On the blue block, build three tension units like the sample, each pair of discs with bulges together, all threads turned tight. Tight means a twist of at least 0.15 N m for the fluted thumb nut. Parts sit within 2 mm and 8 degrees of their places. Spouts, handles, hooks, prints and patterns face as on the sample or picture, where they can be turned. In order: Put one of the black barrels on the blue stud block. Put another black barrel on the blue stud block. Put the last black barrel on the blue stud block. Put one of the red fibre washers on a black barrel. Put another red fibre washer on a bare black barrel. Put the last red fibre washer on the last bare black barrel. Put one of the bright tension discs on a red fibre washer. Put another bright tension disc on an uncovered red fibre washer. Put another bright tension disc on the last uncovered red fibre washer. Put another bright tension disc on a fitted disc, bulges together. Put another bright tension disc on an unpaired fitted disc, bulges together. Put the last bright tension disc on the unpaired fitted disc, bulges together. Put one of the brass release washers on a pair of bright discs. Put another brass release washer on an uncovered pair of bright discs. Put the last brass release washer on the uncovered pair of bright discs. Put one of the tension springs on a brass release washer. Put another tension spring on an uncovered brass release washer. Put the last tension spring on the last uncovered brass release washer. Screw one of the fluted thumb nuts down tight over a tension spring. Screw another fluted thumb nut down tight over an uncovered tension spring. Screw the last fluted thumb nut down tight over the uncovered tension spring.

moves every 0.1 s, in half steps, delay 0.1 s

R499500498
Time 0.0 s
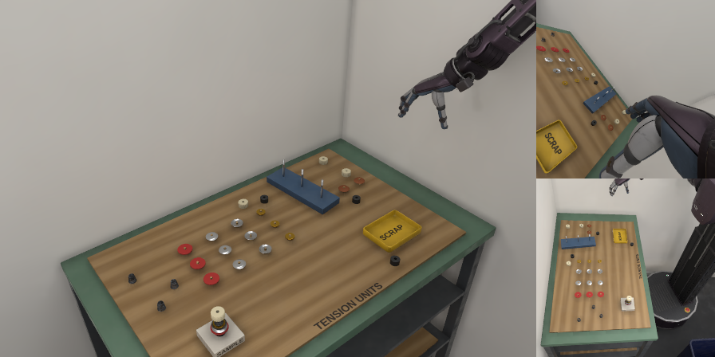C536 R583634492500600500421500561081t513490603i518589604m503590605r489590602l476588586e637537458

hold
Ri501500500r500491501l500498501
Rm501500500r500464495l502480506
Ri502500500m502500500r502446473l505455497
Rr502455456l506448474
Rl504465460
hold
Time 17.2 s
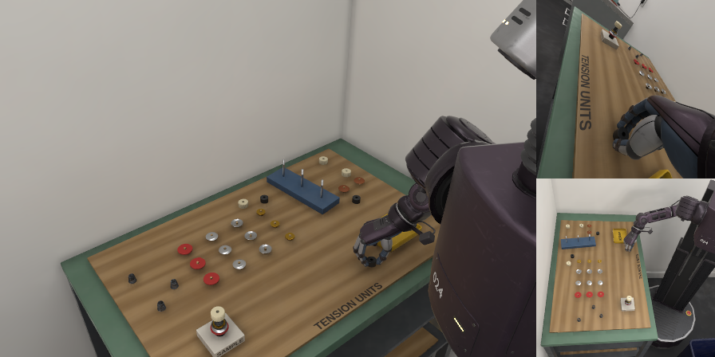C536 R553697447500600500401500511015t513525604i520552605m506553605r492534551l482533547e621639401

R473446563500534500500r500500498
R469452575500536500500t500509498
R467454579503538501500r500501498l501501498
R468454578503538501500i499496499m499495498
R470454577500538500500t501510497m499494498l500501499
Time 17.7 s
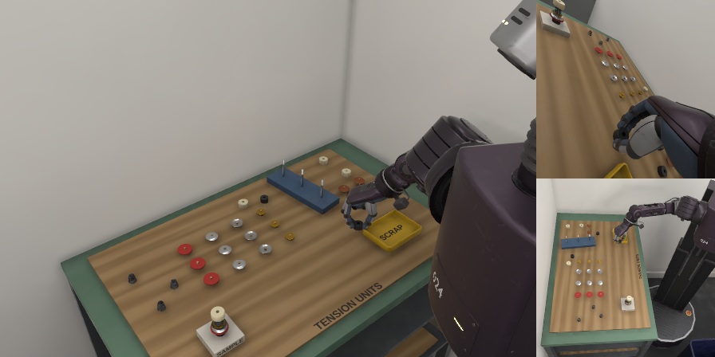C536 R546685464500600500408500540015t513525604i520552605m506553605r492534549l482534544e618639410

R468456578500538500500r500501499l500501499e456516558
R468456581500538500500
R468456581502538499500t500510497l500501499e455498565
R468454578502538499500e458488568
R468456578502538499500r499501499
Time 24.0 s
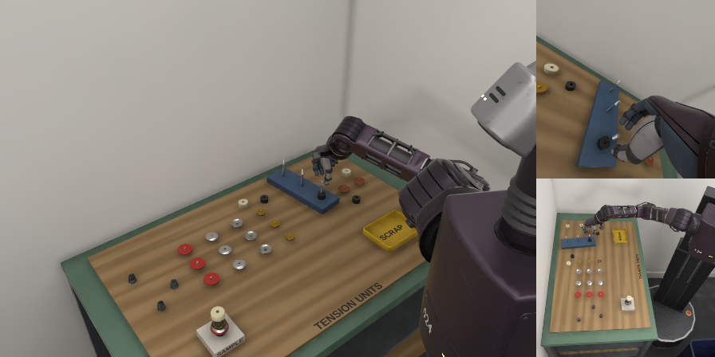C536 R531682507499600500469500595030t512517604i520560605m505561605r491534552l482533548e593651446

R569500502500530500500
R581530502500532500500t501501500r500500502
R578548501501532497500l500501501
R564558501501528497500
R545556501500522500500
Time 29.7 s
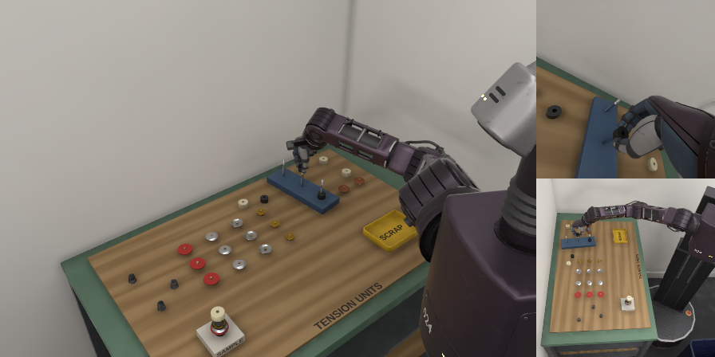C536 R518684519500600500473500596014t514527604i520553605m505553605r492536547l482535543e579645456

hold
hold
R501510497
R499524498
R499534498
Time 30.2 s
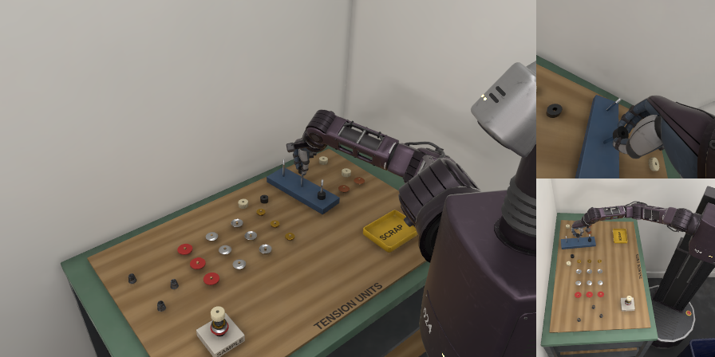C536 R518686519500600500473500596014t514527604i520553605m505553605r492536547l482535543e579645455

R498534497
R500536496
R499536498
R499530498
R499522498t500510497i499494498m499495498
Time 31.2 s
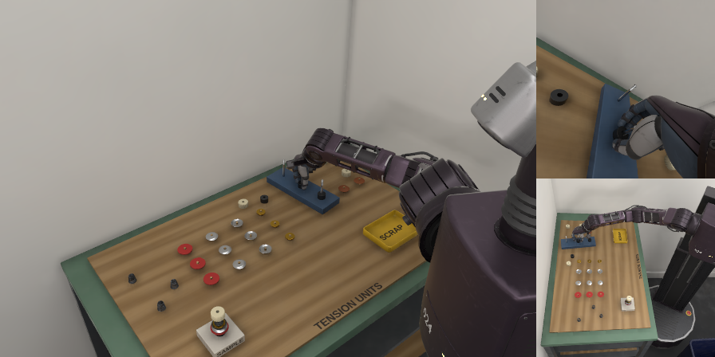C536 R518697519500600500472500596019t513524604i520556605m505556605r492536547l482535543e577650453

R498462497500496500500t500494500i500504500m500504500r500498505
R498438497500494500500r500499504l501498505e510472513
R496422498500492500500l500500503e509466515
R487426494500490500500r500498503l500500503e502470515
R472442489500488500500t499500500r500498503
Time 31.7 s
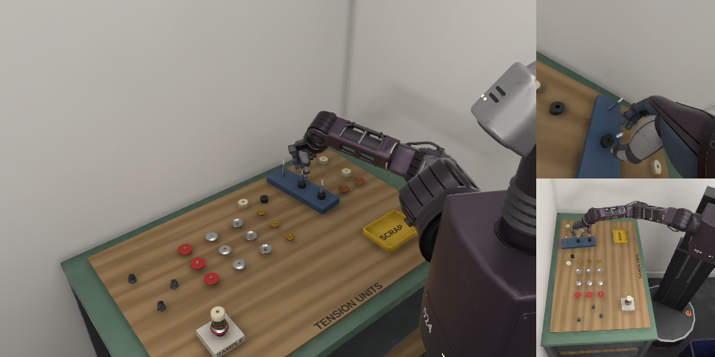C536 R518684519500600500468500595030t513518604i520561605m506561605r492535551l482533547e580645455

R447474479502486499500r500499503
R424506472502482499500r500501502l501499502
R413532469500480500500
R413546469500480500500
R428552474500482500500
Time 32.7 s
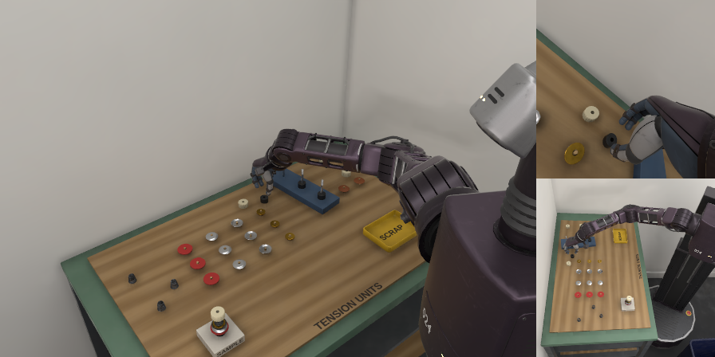C536 R492694510500600501445500584030t512518604i520561605m506561605r492534555l482533550e565643459

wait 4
R502498499
hold
hold
hold
R501514497
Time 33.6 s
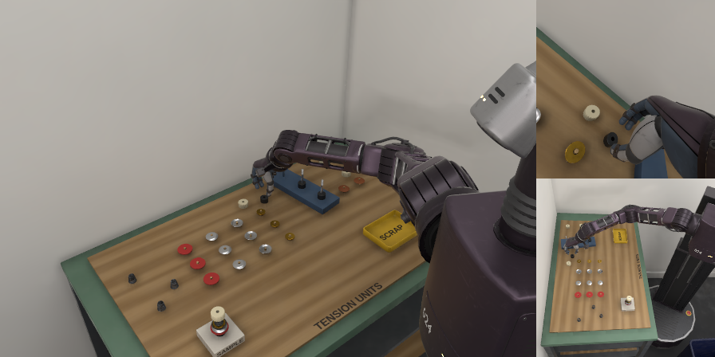C536 R492695510500600500445500584030t512518604i520561605m506561605r492534555l482533550e565644459

R500528496
R501534497500498500500
R499530498t500505500i500496500m500496500
R501520497
Rt500505500i500496500
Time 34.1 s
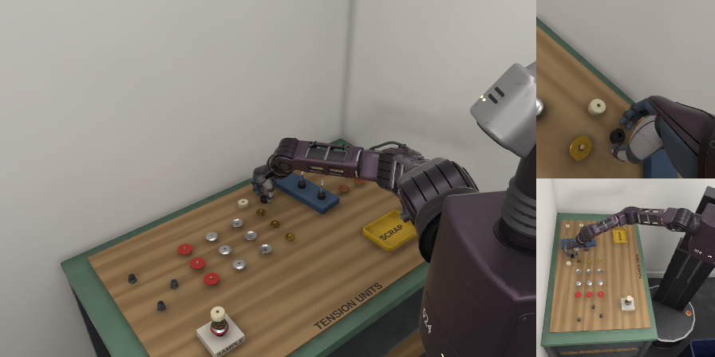C536 R492701510500600500444500583029t512518604i520560605m506560605r492534555l482533550e564646458

R501502497t500504500i500496500m500496500
Rt500504500i500496500m500496500
R499500498t500504500i500496500
Rt500502500i500495500m500496500
Ri499500500m499500500
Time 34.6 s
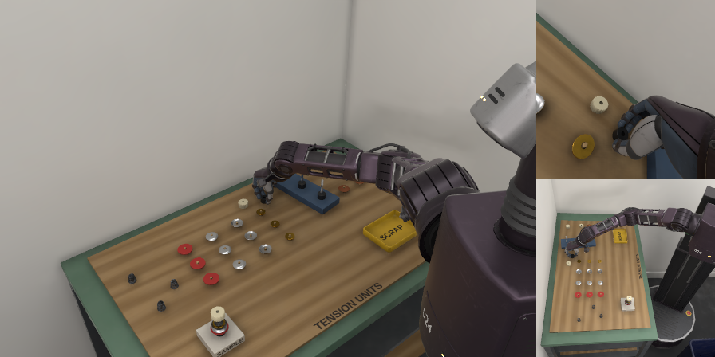C536 R492702510500600500444500583017t512524605i521554605m506554605r492534555l482533550e564646458

Rt501506498i499498499m500498499r500500499l500500499
Rt501511497i499497499m500497499r500500497l500500498
Rt501511497i499495499
Rm500495498l501500498
R501490497i499494498r500500498l501500498
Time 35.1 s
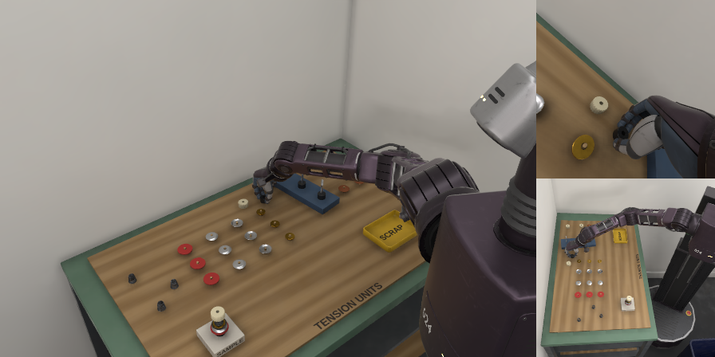C536 R492702510500600500444500583015t513526604i520554606m505554605r492534553l482533549e564646458

R502472499500502500500r500500498
R508446509500504500500r500500498l500500498
R518424526500504500500
R530414545500506500500r500500498l500500498
R539416560500506500500
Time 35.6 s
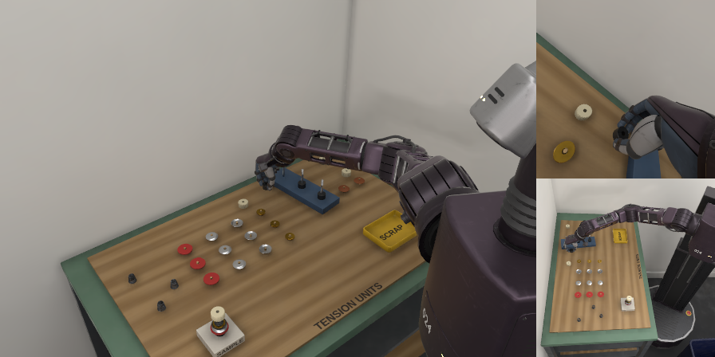C536 R495691514500600500446500584015t513526604i520553605m505554605r492534550l483533546e566643459

R544430567500508500500
R545454569500508500500r499501498l500501499
R536480558502508499500
R524502539502506499500
R513508518
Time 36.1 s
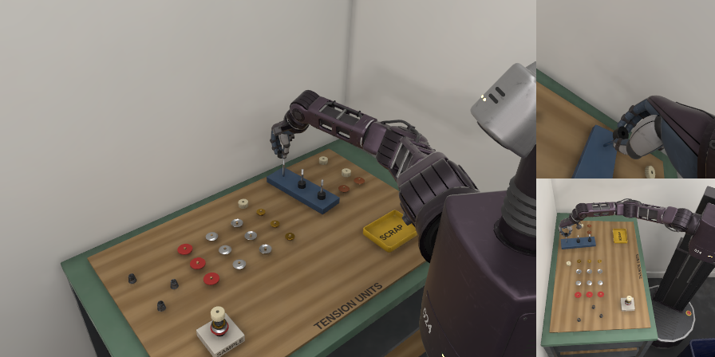C536 R505679530500600500452500588015t513526604i520553605m505554605r492534548l482534544e565636462

R506506506r500501499l500501499
hold
hold
hold
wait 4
R500500496t500513496i499493498m500494498r500501500
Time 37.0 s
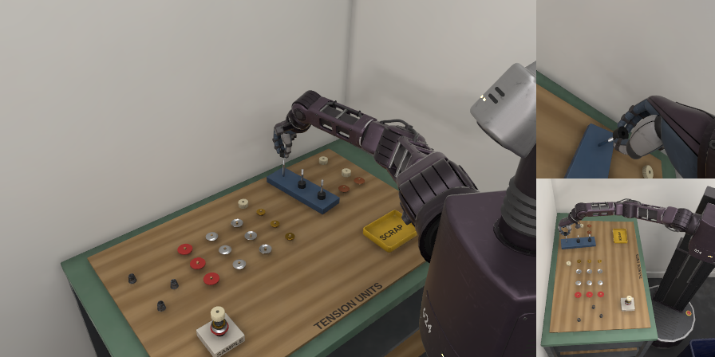C536 R506680532500600500453500588015t513526604i520553605m505554605r492535547l482535543e564636462

R500502496t500514496m500493498
R500504496
R500506496
R500508496
R501508497
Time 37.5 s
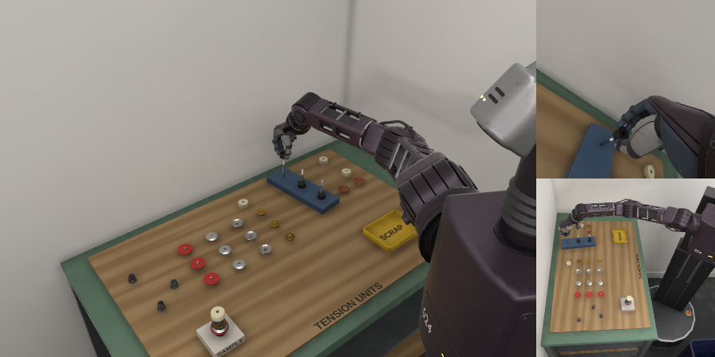C536 R506681532500600500453500588014t511527604i521553605m506554605r492536547l482535543e564636462

R501508497
R499508498
R498508497t503514496m499493497
R498508497
R501506497
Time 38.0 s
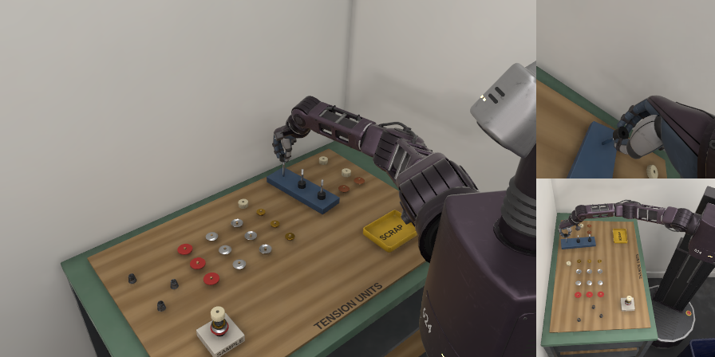C536 R506684532500600500453500588014t512527604i521553605m505554605r492536547l482535543e564637462

R501504497
hold
R500498496
hold
hold
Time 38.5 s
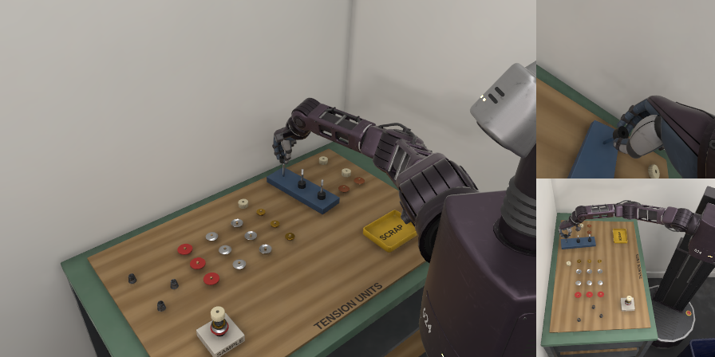C536 R506685532500600500453500588014t513527604i521553605m505553605r492536547l482535543e564637462

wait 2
R500510496e497496502
R500522496
R498532497
R499534498
R501536497
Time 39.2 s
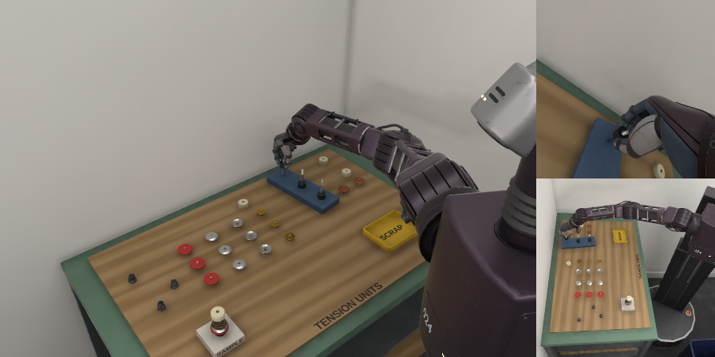C536 R506690532500600500453500588014t512527604i521553605m505553605r492536547l482535543e563638461

R501536497
R500530496t501513495
R501522497t500510497i499494498m500495498
Rt500503499i500498499m500498499
Rt500499500i500501500m500501500
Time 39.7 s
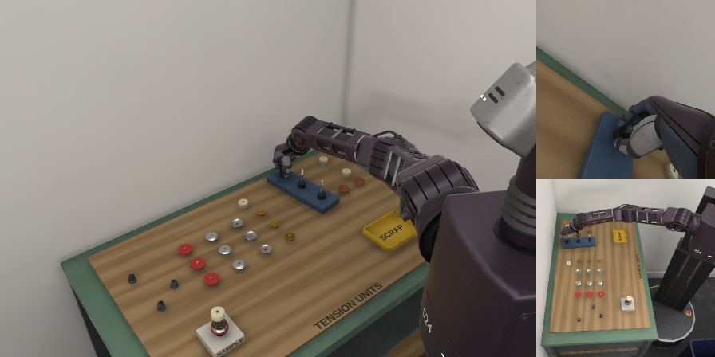C536 R506697532500600500453500588014t512527604i521553605m505553605r492536547l482535543e560641460

Rt501497500i500504500m500503500
R500494496t501499500i500502500m500501500
R500478496500494500500t500498500i500503500m500503500
R498460497500488500500t500490500i500509500m500509500r500500501l500500501
R501434497500486500500t500487500i499512500m500512500r500500503l500499503
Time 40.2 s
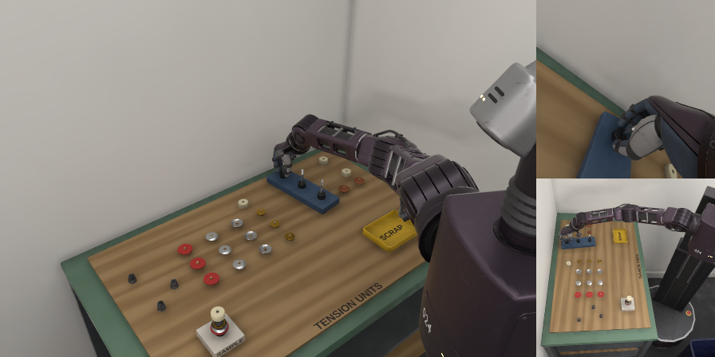C536 R506695532500600500450500587020t513524604i521556605m505556605r492536547l482535543e561640460

R499420494500486500500r500499504
R494424483500482500500r500499504l501498505
R485446464500480500500r500497504
R472472440500474500500r500498503l501499503
R460494416500470500500r500499503
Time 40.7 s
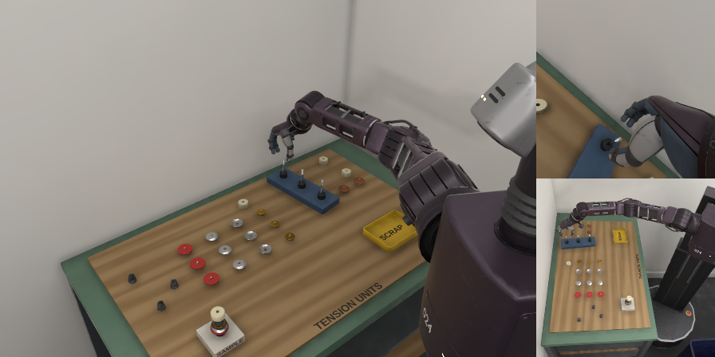C536 R504679527500600500438499578044t512511604i520568605m505568605r492534553l482533549e566636462

R456508402500466500500l500500501e525514491
R454514395499466498500
R453514393499464498500
R450516392498464501500
R449514395498466501500
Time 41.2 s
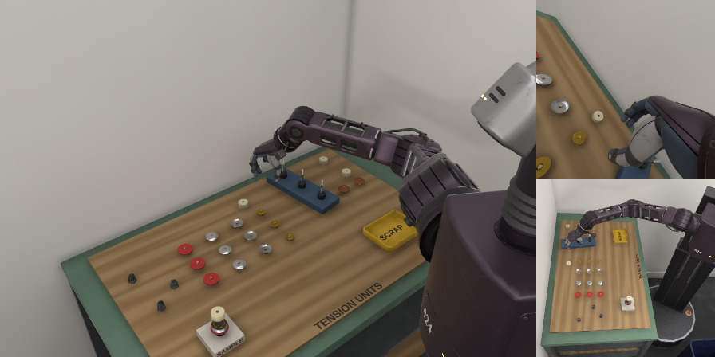C536 R493681503500600501418500557044t513511604i520568605m505568605r492534555l482532550e572639460

R451514394498466501500
R451514394498464501500e488498503
R450516392498464501500
R450514392499464498500
R452514396499466498500
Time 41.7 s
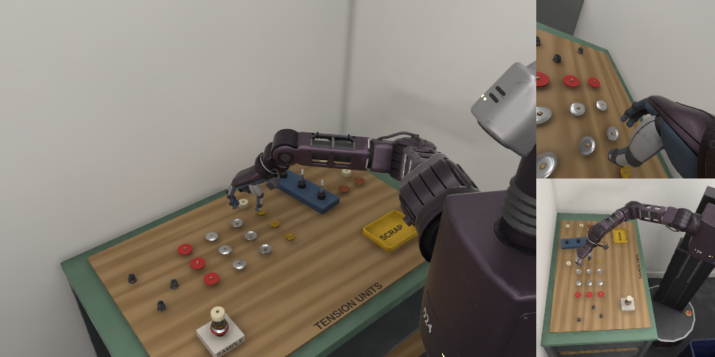C536 R481685477500600501404500529044t513511604i520568605m505568605r492534555l482532550e570641459

R449514395498464501500
R450514397498464501500
R452512396498464501500
R453514397498466501500
R459522410500470500500
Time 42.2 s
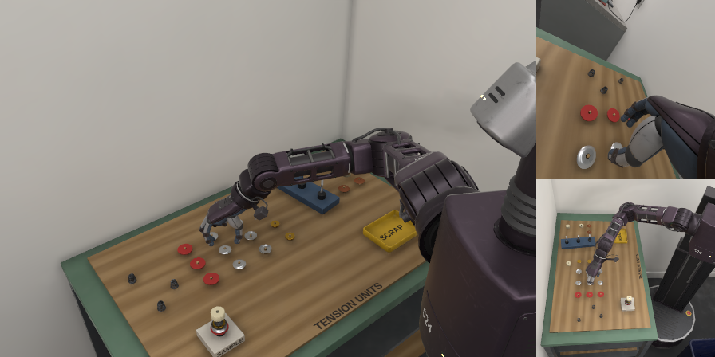C536 R469688450500600500400500498044t513511604i520568605m505568605r492534555l482532550e560638461

R466528429500472500500
R477530455498476501500
R488528477498482501500
R498518492
hold
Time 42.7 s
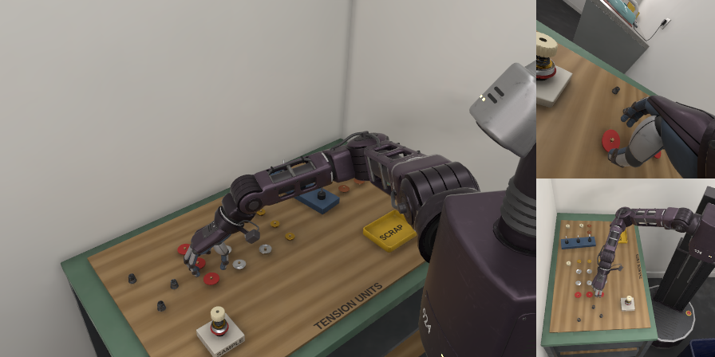C536 R463695438500600500402500478044t513511604i520568605m505568605r492534555l482532550e549639460

hold
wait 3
R502500499500498500500
hold
hold
hold
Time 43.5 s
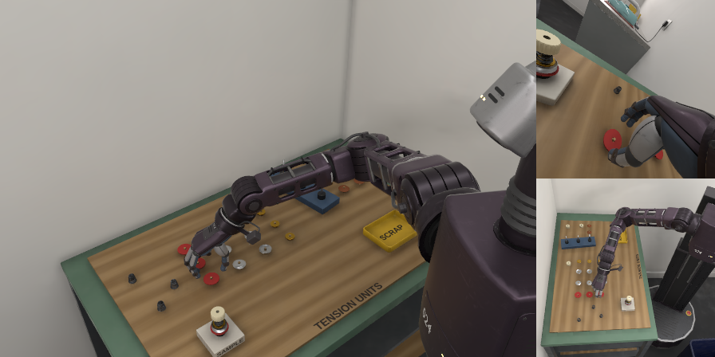C536 R463696438500600500403500477044t513511604i520568605m505568605r492534555l482532550e549639460

R500512500
R500524500
R502530499
R501526497t500505500i500495500m501496500
R501516497
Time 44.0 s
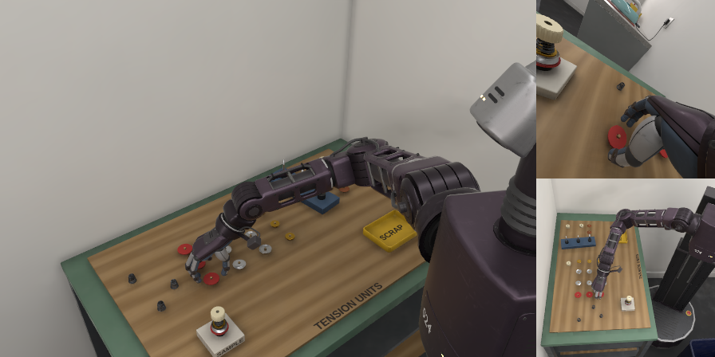C536 R463700438500600500403500477044t513511604i520568605m505568605r492534555l482532550e549641459

R499506498t500505500i500495500m500496500
R500502500t500504500i500495500m500496500
Rt500504500i500495500m500496500
R501502497t500504500m500496500
R501500497t500499500i500501500m500496500
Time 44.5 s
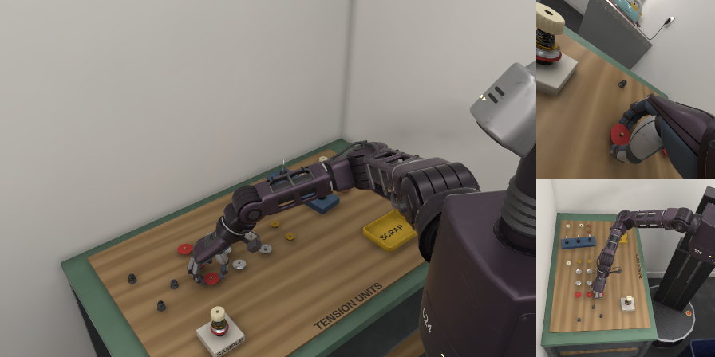C536 R463702438500600500403500477031t513517605i520560605m505561605r492534555l482532550e549643458

Rt500502500i500499500m500499500
Rt501508498i499496499m500498499r500500499l500500499
Rt501515497i499493499m500496499r500500497l501500498
Rt501511498i499495499
Ri500494499m500495499l501500498
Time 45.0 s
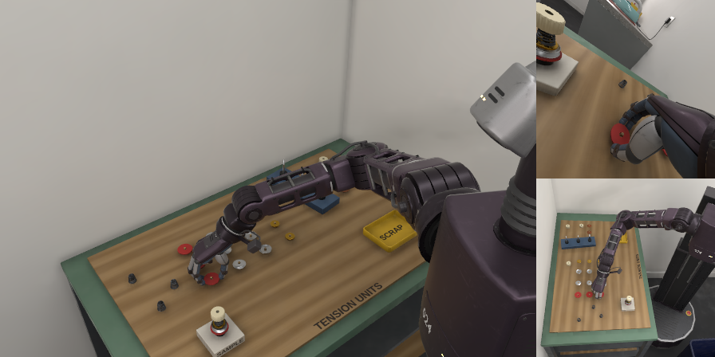C536 R463702438500600500403500477029t513519604i520560605m505560605r492534553l482532549e549643458

R501496497r500500498l501500498
R501488497r500500498
R500478500500504500500r500500498l500500498
R501470502500512500500
R508466514500520500500r500500498l500500498
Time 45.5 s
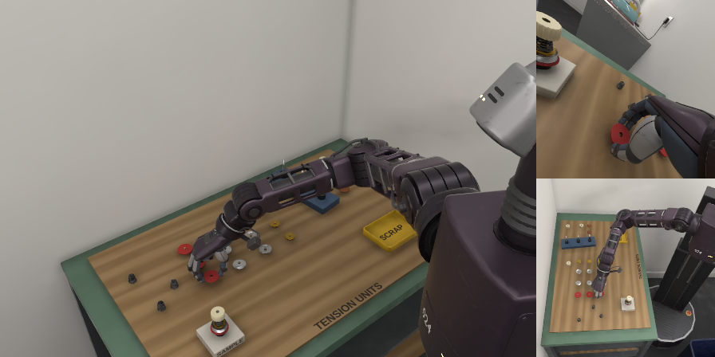C536 R463699438500600500402500479029t513518604i521560605m506560605r492533551l483533546e549642459

R521464534500526500500
R533466553500530500500
R541472566500534500500t501511498r500501499l500501499
R548480574500538500500t501512497i499493498m500494498
R553482578502540499500t501514497
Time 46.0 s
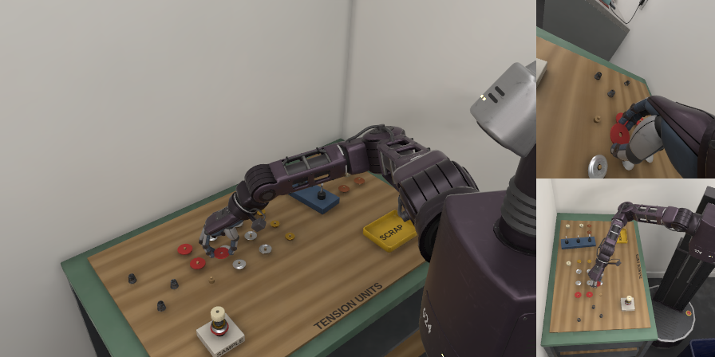C536 R470691450500600499400500504029t513518604i521560605m506560605r492534549l482533544e557636462

R556484576502540499500t501515497m499493498r499501499l500501499
R557484573502538499500i498493499
R558484572502538499500t502514497
R560484571502540499500i498492499m500494498r500501499l500501499
R563484567500540500500
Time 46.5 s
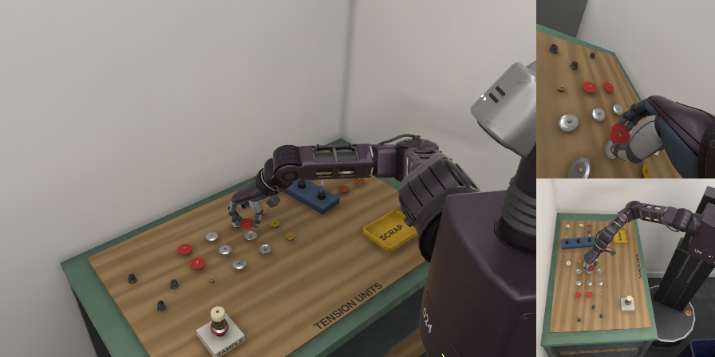C536 R484687470500600500407500537028t512519604i520560605m504559605r491535548l482534543e572641459

R566484565500540500500
R567486562502538499500
R568486561502538499500
R569484559502538499500e535500488
R571482557501538497500
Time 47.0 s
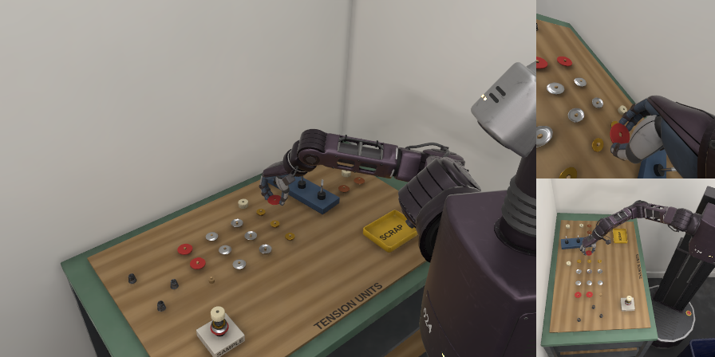C536 R501683487499600500425500566028t513519604i519560606m505559605r492535547l482535542e583645454

R574484555501540497500
R576484552500540500500
R574486548500538500500
R574490544502538499500
R566498539502536499500t500514497r500501500
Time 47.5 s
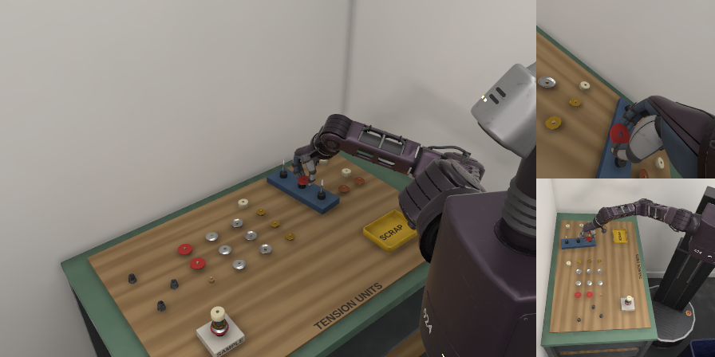C536 R520679501499600499452500588028t513519604i519560606m505559605r492535547l482535542e592645451

R554510530502532499500t500512497m501495498
R535520518500526500500t500510498i500493498m501496499e505506492
R516522507500522500500t500509498i500494498
R503518501502516499500
Rt501510498
